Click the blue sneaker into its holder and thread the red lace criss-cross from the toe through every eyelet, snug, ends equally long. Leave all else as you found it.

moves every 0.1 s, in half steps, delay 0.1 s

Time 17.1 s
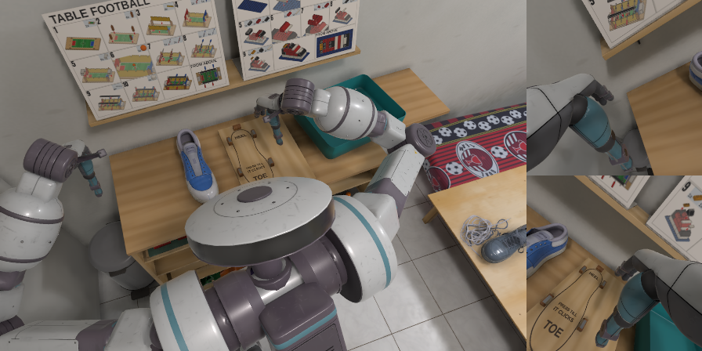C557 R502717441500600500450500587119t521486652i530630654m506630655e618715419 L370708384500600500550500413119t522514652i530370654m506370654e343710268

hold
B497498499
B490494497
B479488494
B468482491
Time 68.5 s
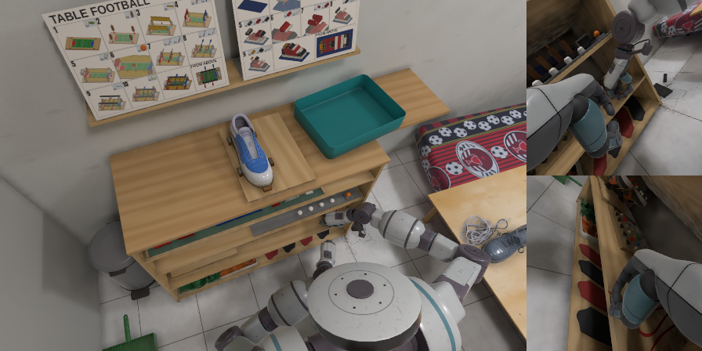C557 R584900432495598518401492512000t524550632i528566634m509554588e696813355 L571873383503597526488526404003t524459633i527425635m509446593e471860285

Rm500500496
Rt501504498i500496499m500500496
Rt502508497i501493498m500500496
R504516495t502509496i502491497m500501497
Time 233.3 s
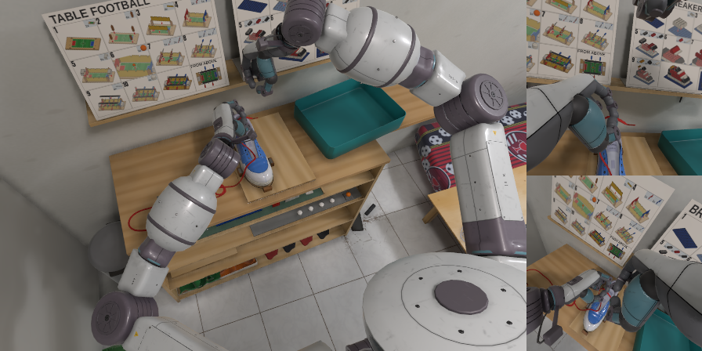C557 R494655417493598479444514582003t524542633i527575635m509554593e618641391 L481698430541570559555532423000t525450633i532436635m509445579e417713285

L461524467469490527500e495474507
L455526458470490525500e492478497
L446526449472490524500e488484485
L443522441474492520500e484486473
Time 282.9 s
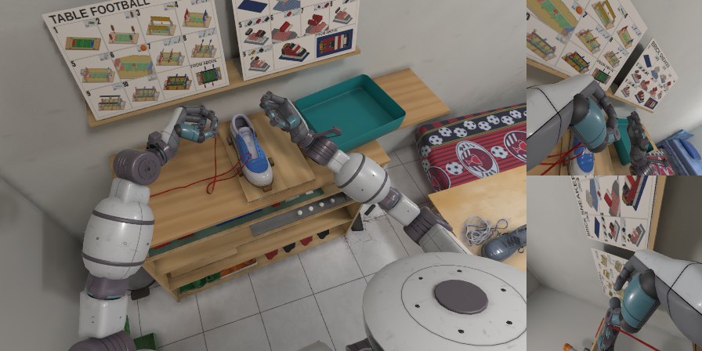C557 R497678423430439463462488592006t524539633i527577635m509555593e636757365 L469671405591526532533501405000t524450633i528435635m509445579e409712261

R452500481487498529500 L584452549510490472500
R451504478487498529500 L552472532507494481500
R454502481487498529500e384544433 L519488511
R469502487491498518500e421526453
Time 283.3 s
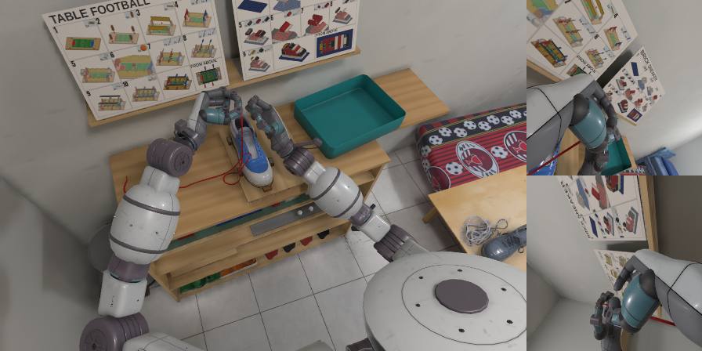C557 R488678419446422467462487592006t524539633i527577635m509555593e611770354 L483662414592509537537500407000t524450633i528435635m509445579e413715273

Re469510478
hold
R504500501
hold
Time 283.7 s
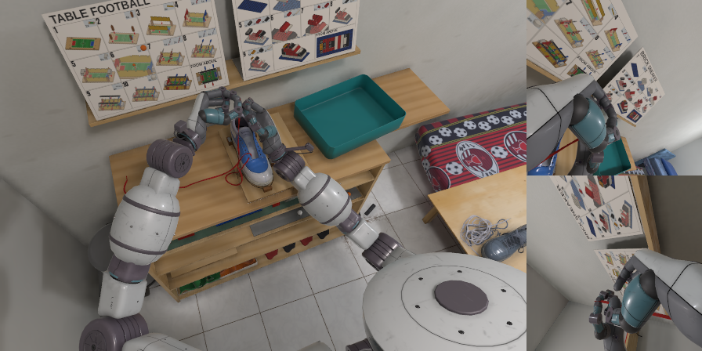C557 R486677418451419469463488592006t524539633i527577635m509555593e601773348 L483662414592509538538500407000t524450633i528435635m509445579e413715273

hold
R497498497 L496502499
R497498497 L497502501
hold
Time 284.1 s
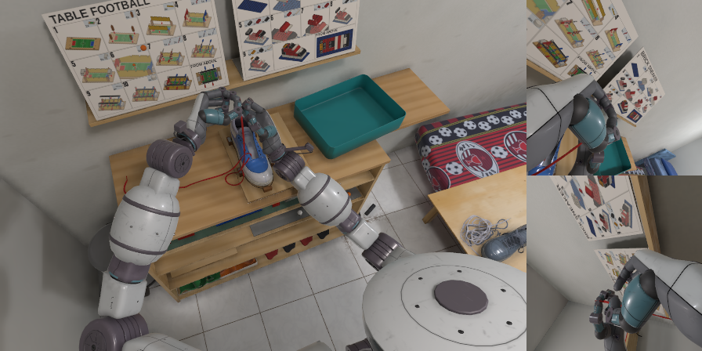C557 R485677418451419469462488592006t524539633i527577635m509555593e601773348 L483662414592509538538500407000t524450633i528435635m509445579e413715273

hold
L498500499
hold
hold
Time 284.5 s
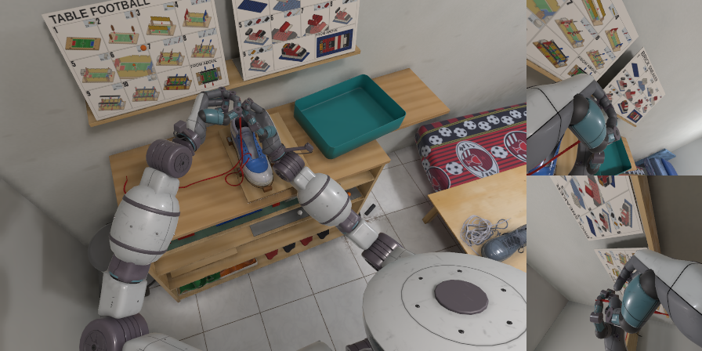C557 R485677417450419469462488592006t524539633i527577635m509555593e601773348 L482662414592509538538500407000t524450633i528435635m509445579e413715273

hold
hold
hold
hold
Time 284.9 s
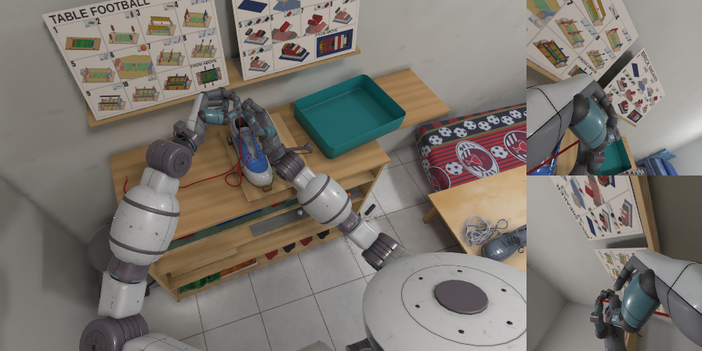C557 R485677417450419469462488592006t524539633i527577635m509555593e601773348 L482662414592509538538500407000t524450633i528435635m509445579e413715273

hold
hold
hold
hold
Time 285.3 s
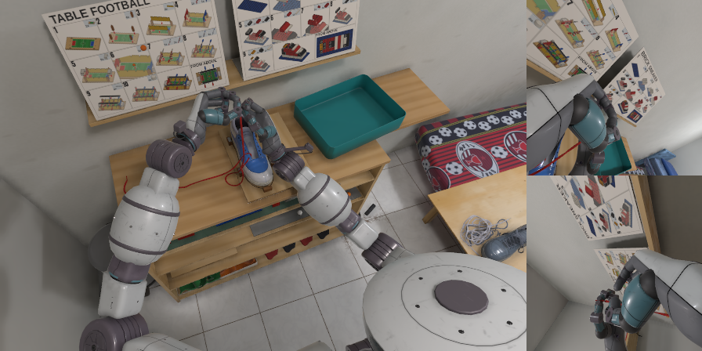C557 R485677417450419469462488592006t524539633i527577635m509555593e601773348 L482662414592509538538500407000t524450633i528435635m509445579e413715273

hold
hold
hold
hold
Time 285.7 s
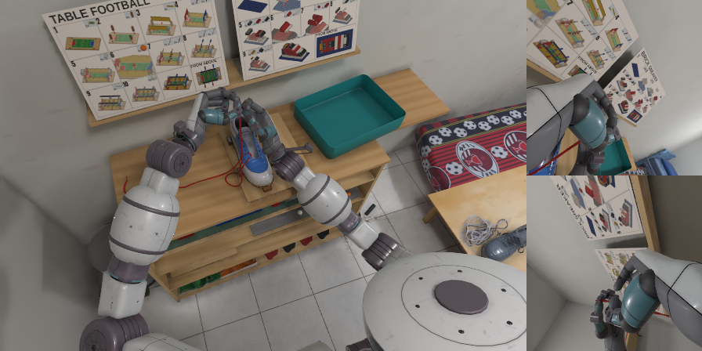C557 R485677417450419469462488592006t524539633i527577635m509555593e601773348 L482662414592509538538500407000t524450633i528435635m509445579e413715273

hold
hold
hold
hold
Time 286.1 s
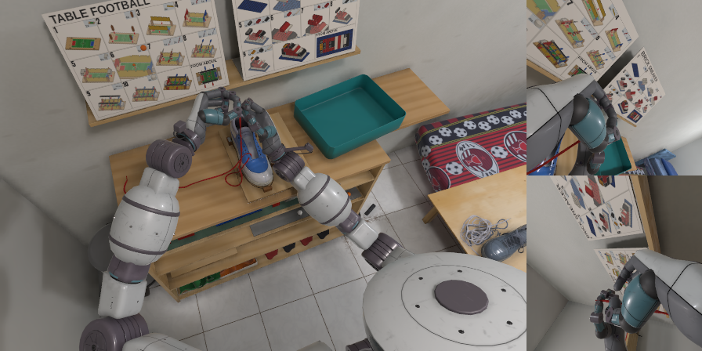C557 R485677417450419469462488592006t524539633i527577635m509555593e601773348 L482662414592509538538500407000t524450633i528435635m509445579e413715273

hold
hold
hold
hold
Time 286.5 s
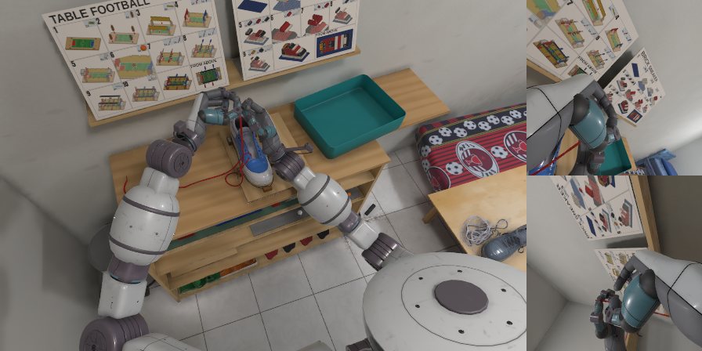C557 R485677417450419469462488592006t524539633i527577635m509555593e601773348 L482662414592509538538500407000t524450633i528435635m509445579e413715273

hold
hold
hold
hold
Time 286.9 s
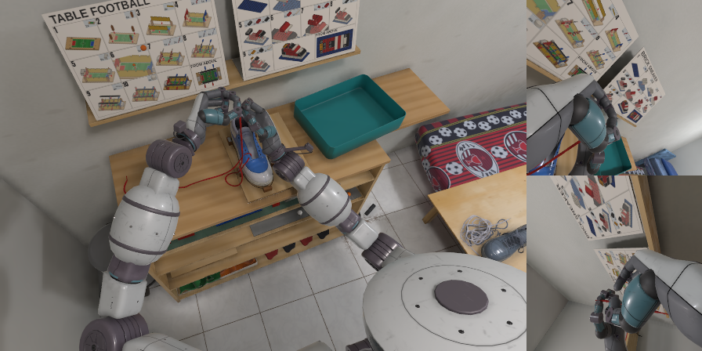C557 R485677417450419469462488592006t524539633i527577635m509555593e601773348 L482662414592509538538500407000t524450633i528435635m509445579e413715273

hold
hold
hold
hold
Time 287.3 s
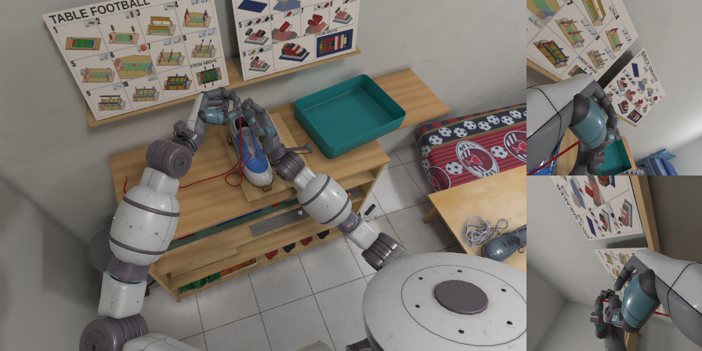C557 R485677417450419469462488592006t524539633i527577635m509555593e601773348 L482662414592509538538500407000t524450633i528435635m509445579e413715273

hold
hold
hold
R487488495
R474478491
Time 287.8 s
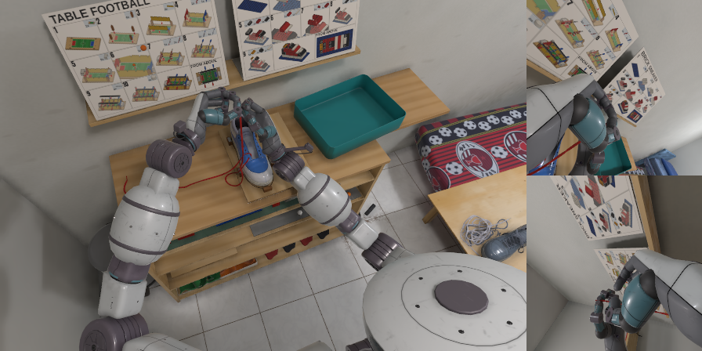C557 R485677417450419469462488592006t524539633i527577635m509555593e601773348 L482662414592509538538500407000t524450633i528435635m509445579e413715273

R466472488
R470476489
R482482491
R494490494
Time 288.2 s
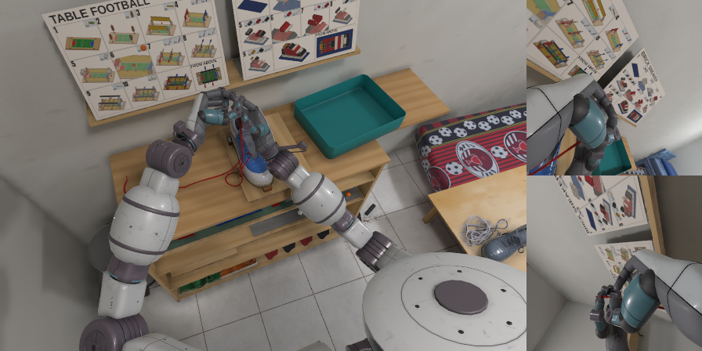C557 R479672415451419469462488592006t524539633i527577635m509555593e595771348 L482662414592509538538500407000t524450633i528435635m509445579e413715273

hold
hold
hold
R498500499t500503500i500497500
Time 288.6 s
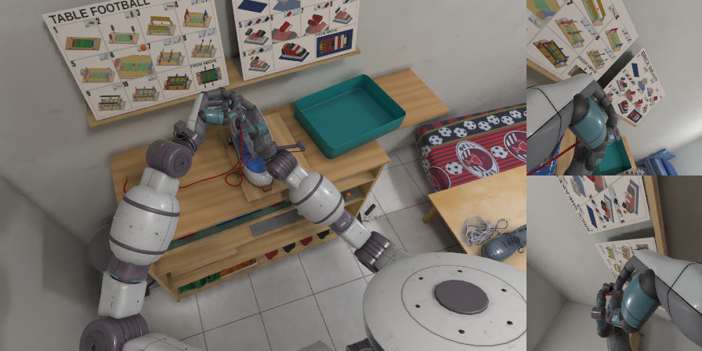C557 R478671415451419469462488592006t524539633i527577635m509555593e594771348 L482662414592509538538500407000t524450633i528435635m509445579e413715273

Rt500504500i500495500
R500500500t500504500
Rt500503500i501495500
Rt500503500i501495500
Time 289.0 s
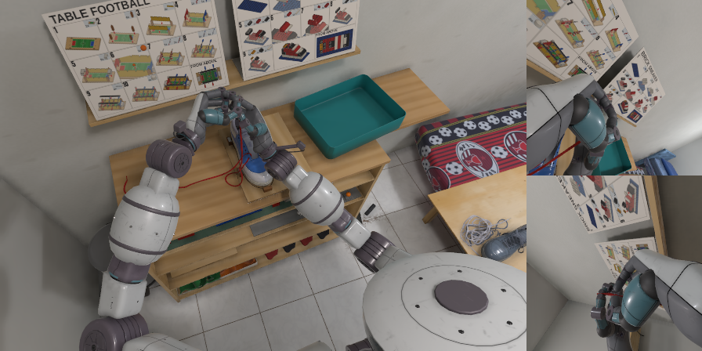C557 R478671414450419469462488592001t524543633i527573635m509555593e594771348 L482662414592509538538500407000t524450633i528435635m509445579e413715273

Ri501495500
Rt500503500i501495500
Rt500503501i500495500
Rt500504500i500495499
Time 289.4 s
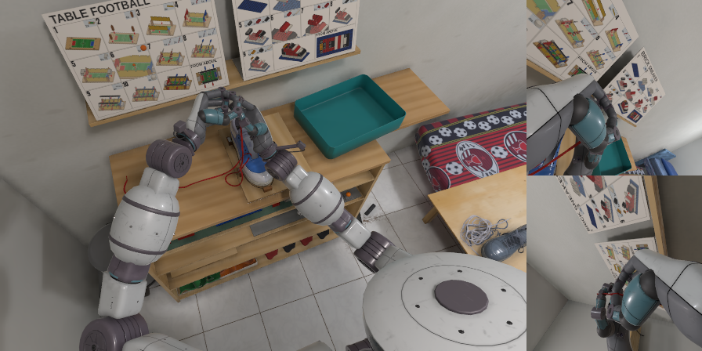C557 R478671414450419469462488592000t524545633i528567636m509555593e594771348 L482662414592509538538500407000t524450633i528435635m509445579e413715273

Rt500504500i501495499
Rt500505499i501496498
Rt500501499i501498499
Rt500504498i500496497m500500498
Rt500506497i501494496m500499496
Ri501493496
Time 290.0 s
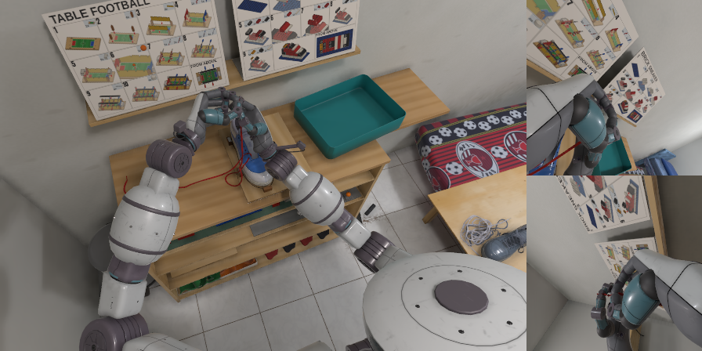C557 R478671414450419469462488592000t525548634i528565636m509555592e594771348 L482662414592509538538500407000t524450633i528435635m509445579e413715273

R502500501t500506497m500500496
R504500501i501494497m500500496
Rm500500496
Rm500500496
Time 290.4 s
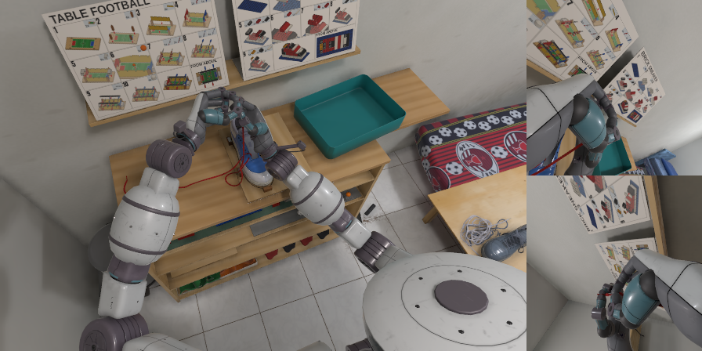C557 R478671415450419469463488592000t525549633i528564635m509554587e594771348 L482662414592509538538500407000t524450633i528435635m509445579e413715273

Rm500500496
Rm500500496
Rm500500496
Rt501508496i502492495m500501497
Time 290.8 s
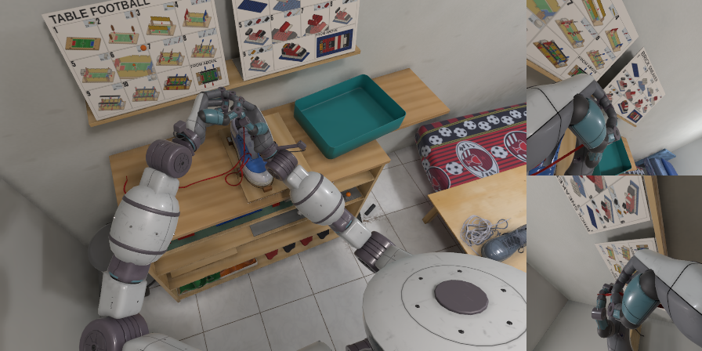C557 R478671415450419469462488592000t525549633i528564635m509554582e594771348 L482662414592509538538500407000t524450633i528435635m509445579e413715273

Rt501509495i502491494m500501498
hold
Rm500501499
hold
hold
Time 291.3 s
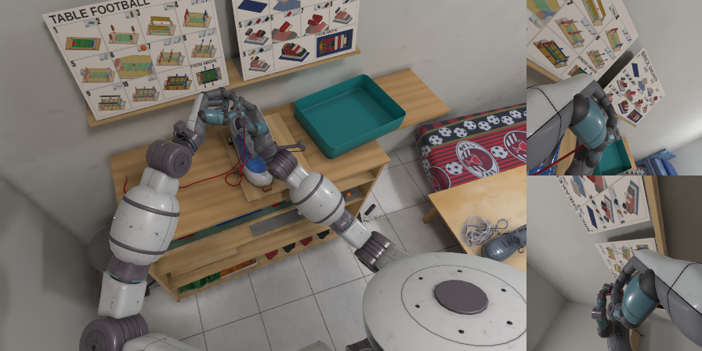C557 R478671415450419469462488592000t525549633i528564635m509556579e594771348 L482662414592509538538500407000t524450633i528435635m509445579e413715273

Ri502491495
hold
L500500500499500502500
R502500501505500491500 L502496501489500517500
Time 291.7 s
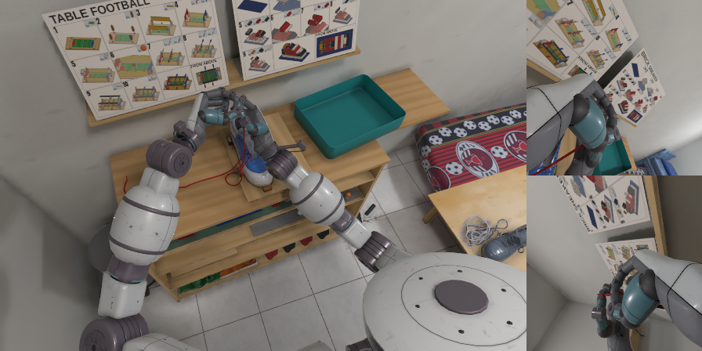C557 R478671415450419469462488592000t525549633i531563635m509556579e594771348 L482662414592509538538500407000t524450633i528435635m509445579e413715273

R506498502514500479500t501509496 L504494501476500538500
R513494505518500474500 L506488502467500550500e485398535
R513494505518500473500 L508490503466498554500
R509494503519500471500 L503492503465498556500
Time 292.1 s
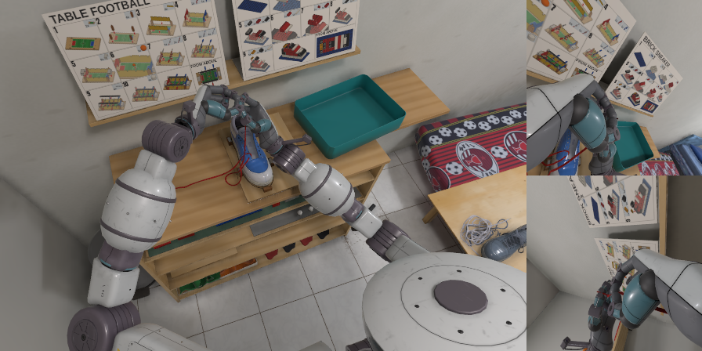C557 R479671415440429462461485591000t525550633i531563635m509556579e604766357 L483663414586538533538494408000t524450633i528435635m509445579e411703277

R507494505520500469500 L501492503465500556500
R509496505518500468500 L505492504466500554500
R509496505520500469500 L509494503466500554500e531400568
R509496505520498469500 L509496503465500556500e539396569
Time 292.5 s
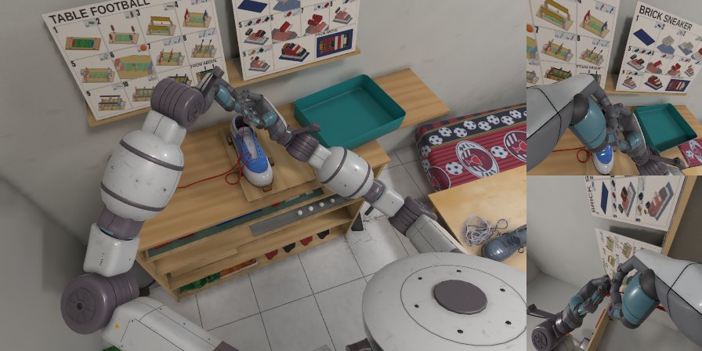C557 R480671416427448455457482589000t525550633i531563635m509556579e622751372 L483663414564574520542488410000t524450633i528435635m509445579e414683289

R507494505520500469500 L507496505465500556500
R507494505520500469500 L507498505465500556500
R507496505517500470500 L509500505466500554500
R507496505512500479500 L508498503478500539500
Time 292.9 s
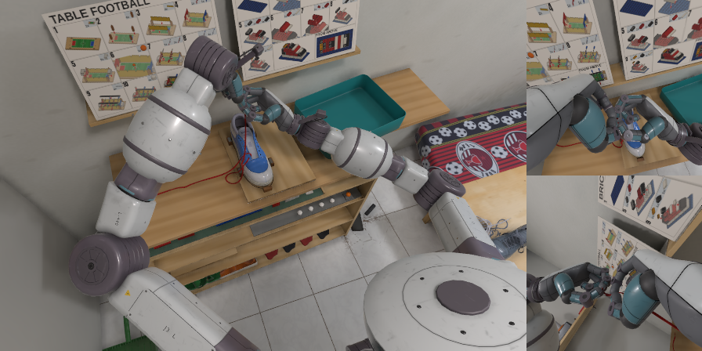C557 R481671416419471449453480586000t525550633i531563635m509556579e637729384 L483664414531595499548483414000t524450633i528435635m509445579e423664303

R504498501506500489500
hold
hold
hold
